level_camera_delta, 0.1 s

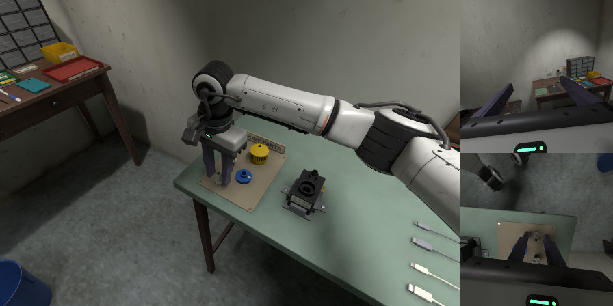R -29 453 370, 0 100 -1, -80 0 59, 40. L -660 21 -70, -79 7 61, 61 0 79, 128. Base. Head -12 45. Camera 489, 0 71 71, 100 0 0

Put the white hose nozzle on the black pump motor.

R500514501500500500500 L500500500 B500500500
